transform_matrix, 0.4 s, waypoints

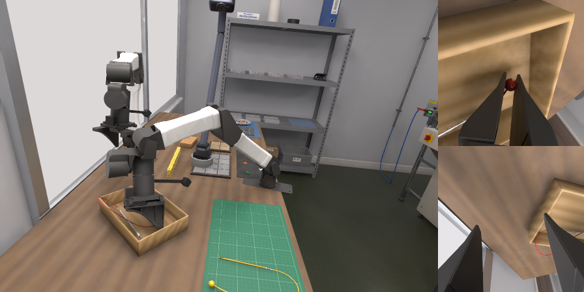R 258 -204 151, 16 -2 -99, 6 100 -1, 75. L 452 19 24, 38 21 -90, 68 60 42, 12. Camera 963 272 511, -90 -19 -38, -24 97 9
right matrix: -0.985 0.065 0.161 0.258 0.063 0.998 -0.017 -0.204 -0.162 -0.006 -0.987 0.151; gripper: 0.075
left matrix: -0.629 0.678 0.381 0.452 0.772 0.601 0.205 0.019 -0.090 0.423 -0.901 0.024; gripper: 0.012

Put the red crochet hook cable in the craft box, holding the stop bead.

right matrix: -0.985 0.064 0.162 0.258 0.062 0.998 -0.016 -0.204 -0.162 -0.006 -0.987 0.151
left matrix: -0.633 0.676 0.378 0.451 0.769 0.605 0.206 0.015 -0.089 0.421 -0.903 0.017; gripper: 0.010
